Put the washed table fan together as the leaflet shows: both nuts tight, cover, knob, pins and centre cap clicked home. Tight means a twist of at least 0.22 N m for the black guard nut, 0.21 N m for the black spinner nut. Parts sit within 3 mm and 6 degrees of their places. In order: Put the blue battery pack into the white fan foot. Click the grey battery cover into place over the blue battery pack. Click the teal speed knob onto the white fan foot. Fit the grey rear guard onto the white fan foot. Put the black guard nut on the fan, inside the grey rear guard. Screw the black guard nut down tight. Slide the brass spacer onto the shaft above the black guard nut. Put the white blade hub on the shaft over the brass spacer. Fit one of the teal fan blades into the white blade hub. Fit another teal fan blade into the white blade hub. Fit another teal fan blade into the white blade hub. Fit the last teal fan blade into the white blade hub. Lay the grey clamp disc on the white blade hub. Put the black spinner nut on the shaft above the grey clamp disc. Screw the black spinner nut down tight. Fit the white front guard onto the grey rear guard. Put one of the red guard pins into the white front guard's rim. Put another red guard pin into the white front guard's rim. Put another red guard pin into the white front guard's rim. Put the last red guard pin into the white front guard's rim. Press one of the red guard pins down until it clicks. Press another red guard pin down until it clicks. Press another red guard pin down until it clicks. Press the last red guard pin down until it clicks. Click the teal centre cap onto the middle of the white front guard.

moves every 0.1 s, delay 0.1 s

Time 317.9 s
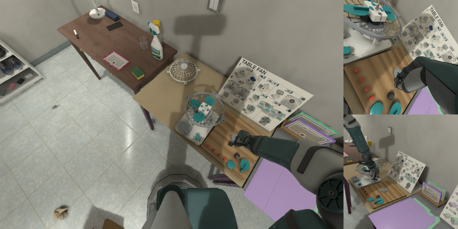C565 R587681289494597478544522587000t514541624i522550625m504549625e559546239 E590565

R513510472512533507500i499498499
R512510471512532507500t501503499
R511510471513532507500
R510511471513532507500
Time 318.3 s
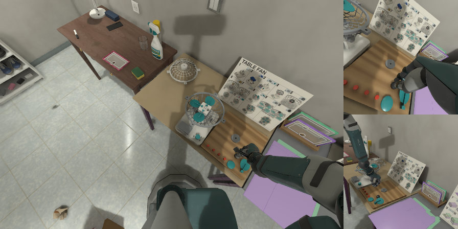C565 R591686279478598503578516560000t514541624i522551625m504549625e565546236 E590565

R509511471514531507500
R507512471514531507500
R506512472514529507500
R505516476512525506500
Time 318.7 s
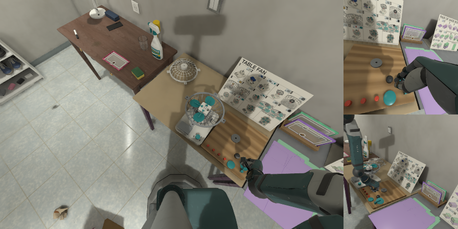C565 R594690268476591534596517522000t515541624i521551625m504549625e572550235 E590565

R504519481510519504500
R502519489506511502500
R501516495
R500509498500501500500
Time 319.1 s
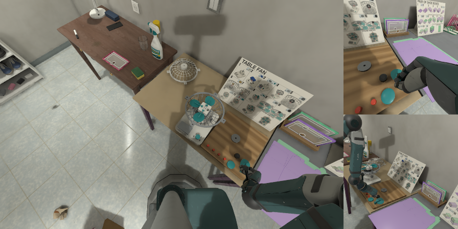C565 R595697263481584550598521501000t515541624i521551625m504549625e581560237 E590565

hold
hold
hold
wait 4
R500507500
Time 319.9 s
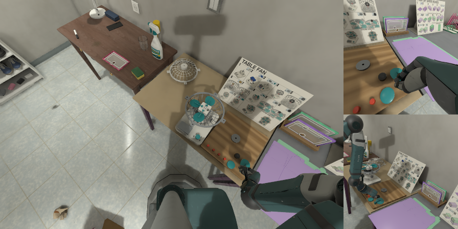C565 R595699262481585550598521501000t515541624i521551625m504549625e582562238 E590565

R500515500
R500522500
R500525499
R501520495500501500500
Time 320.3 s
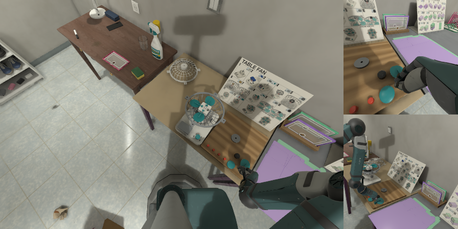C565 R595704262481585550598521501000t515541624i521551625m504549625e585568241 E590565

R503511490500503500500
R503510486500504501500m499505502
R507508486500505501500
R511505488500506501500
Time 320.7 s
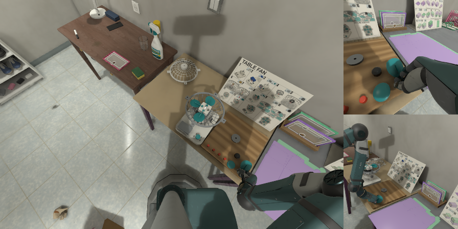C565 R596709259484585551598520498000t516539624i521550625m505541621e590574241 E590565

R512501488500506500500t500503499
R514499488500505500500
R515499490500505500500
R515497493500504500500
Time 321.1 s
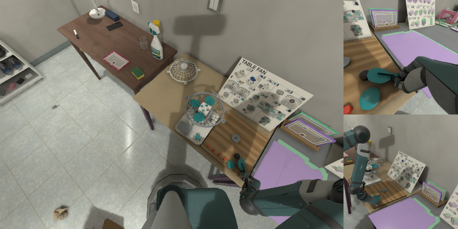C565 R601710253487585552597521490000t515541624i521551625m504549624e593575236 E590565

R513493496500503500500
R507484497
R501476499
R498476500
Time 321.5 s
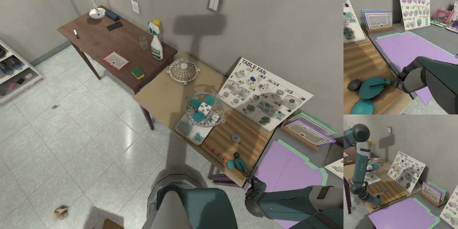C565 R606707252490585552597521486000t515541624i521551625m504549625e593571232 E590565

R498482500
R499490500
Rt500502499
hold
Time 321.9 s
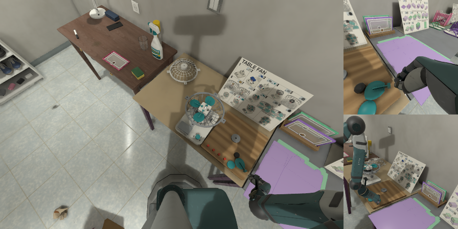C565 R606699251489585552597521486000t515541624i521551625m504549625e589562230 E590565

hold
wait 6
R500500501498497499500
R500499502495493499500t501497501i500503501m500505501
R500499503491487499500t500486501i501515502m500511501
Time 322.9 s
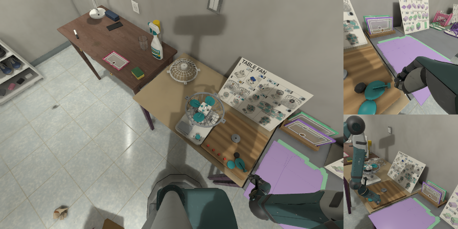C565 R606699252489585551597520487000t515541623i521551625m504549625e589562230 E590565

R500499505487482498500t500478501i500523501m500520501
R500498506484476498500t500480500i500518500m500516500
R499498507482472498500t500488500i499513499m500514500
R499498508482469498500m500509500
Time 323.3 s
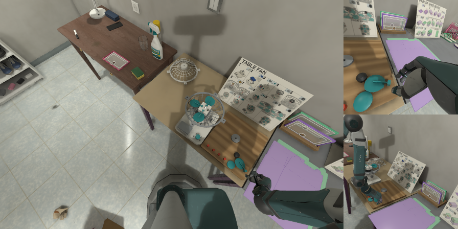C565 R605699253481593531598517509031t515522625i522570627m504567626e586558229 E590565

R499498508483469498500t500499500i500503499
R498499508484468499500
R497499508484468499500
R497499508485468499500
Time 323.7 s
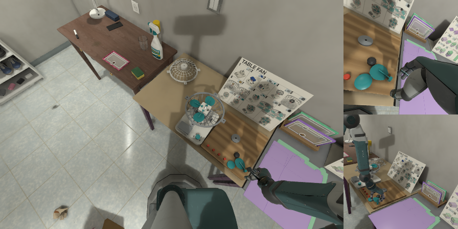C565 R605699254477597496586522547042t515518624i521575625m504575626e582555230 E590565

R497500507486468500500
R496500507487467500500
R496500507488467500500
R496500506488467501500
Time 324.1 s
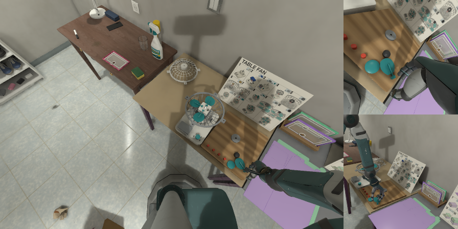C565 R604698256487593467555535576043t515518624i521575625m504575626e579554233 E590565

R496500506489466502500
R495500506490466502500
R495500505490466502500
R496500504491466503500
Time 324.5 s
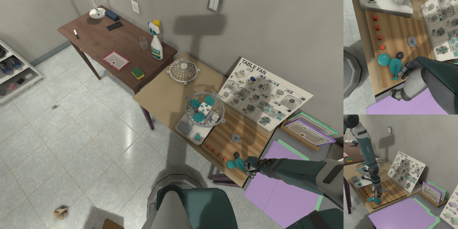C565 R603698258506587450512549586043t515518624i521575625m504575626e577556237 E590565

R496500504491466504500
R496500503492466504500
R496500503493466505500
R496500502493466506500
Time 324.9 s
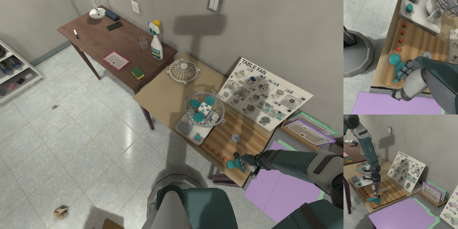C565 R602698259528581448468559574043t515518624i521575625m504575626e576558240 E590565

R496500502494466507500
R497499502495466507500
R497499502495466508500
R497499502495466509500
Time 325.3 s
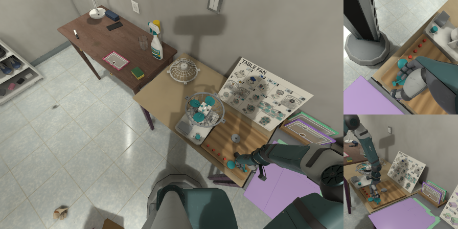C565 R601698261545580460432559542043t515518624i521575625m504575626e575559243 E590565

R497499502496467510500
R498499502497467511500
R499499502498467512500
R499498501498467513500
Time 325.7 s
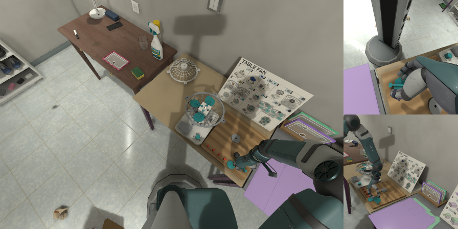C565 R600698262548585479413549499043t515518624i521575625m504575626e574561245 E590565

R499498502499468514500
R499499502500469514500
R499500502500470515500
R500505502501475513500
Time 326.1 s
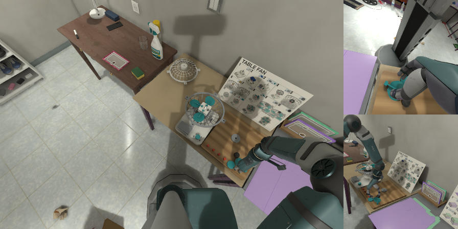C565 R600697264538592496414534461043t515518624i521575625m504575626e576563246 E590565

R500511502501481510500
R499514502501489506500
R499514501500496503500
hold
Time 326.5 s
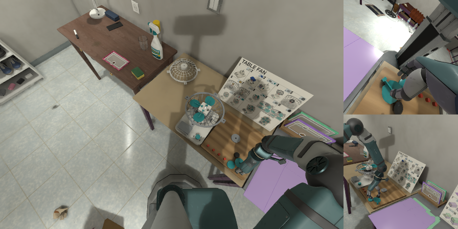C565 R599700265520598507427520435043t515518624i521575625m504575626e578568248 E590565

R500503500
R500500500
hold
hold
hold
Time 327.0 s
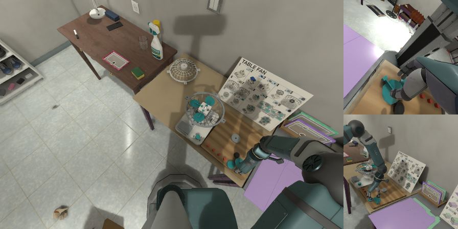C565 R599703265519598507428519433043t515518624i521575625m504575626e579570249 E590565

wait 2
R500500500500500500500
hold
R500506500500501500500
R500512500
R500516500499501500500
R500515500
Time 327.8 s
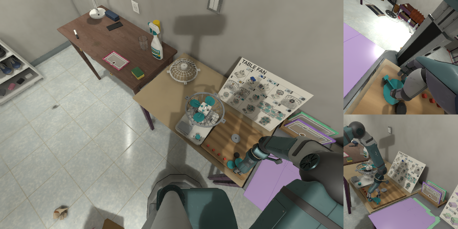C565 R599707265519598507427519434043t515518624i521575625m504575626e579572249 E590565

R500510500
hold
hold
hold
Rt500506500i500495500m500494500
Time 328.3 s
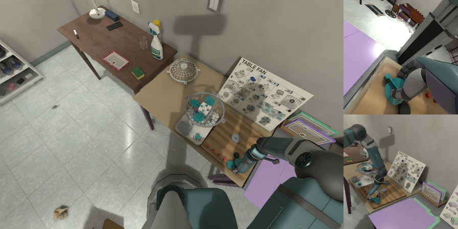C565 R599710265519598506427518434042t515518624i521575625m504575626e580576251 E590565

hold
Rt500506500m500494500
Rt500504500i500495500m500494500
Rt500504500m500494500
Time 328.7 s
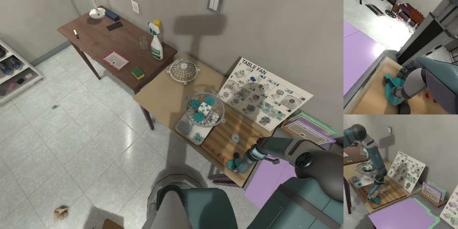C565 R599710265519598506427518434031t515524624i521571625m504569626e580576251 E590565

Rt500504500i500496500m500494500
Rt500504500i500495500m500494500
Rt500504500m500494500
Rt500499500i500495500m500494500
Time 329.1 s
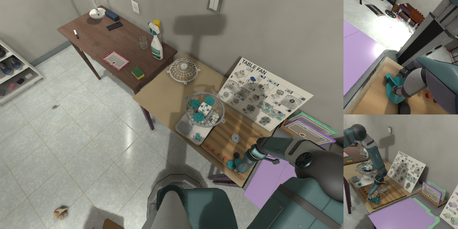C565 R599710265519598506427518434021t515528625i521565625m504562626e580576251 E590565

Rt500499500i500501500m500494500
Rm500494500
Rm500494500
Rt500504499i499497499m500499499
